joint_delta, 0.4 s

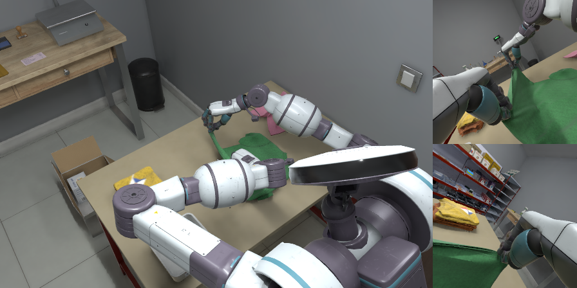R joints 73 41 -34 88 81 -52 -29, 876 -192 171, 30 31 -90, 59 69 43, 0, tips 19 49 153, 31 57 153, 6 63 154. L joints 115 18 -102 127 27 -101 111, 610 -118 172, 34 -3 -94, -94 -4 -34, 0, tips 20 -47 154, 32 -61 154, 6 -62 155. Torso joints 437. Base. Camera -140 536 1307, 57 -42 -70, -63 -77 -5

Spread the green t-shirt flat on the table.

R550434442414494437447500t505526489i497485493m501491496 L458532506467540487534500t505471488i497517492m501511495 B500500500
